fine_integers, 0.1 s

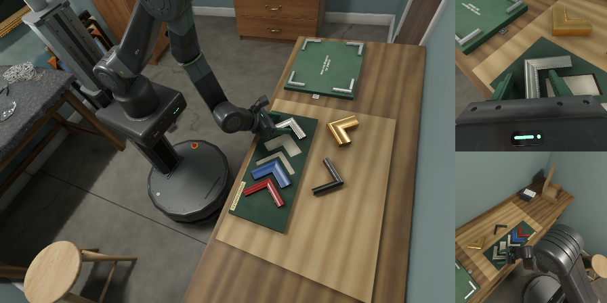R 590 167 893, 47 63 -62, 80 -60 0, 67. Base. Camera 834 -325 1599, -42 36 -83, 83 53 -19
58968,16658,89283,-22493,-11339,-11009,6669,0,0,0

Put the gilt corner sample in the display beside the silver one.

58984,16576,90504,-22501,-11329,-10987,6669,0,-12,0
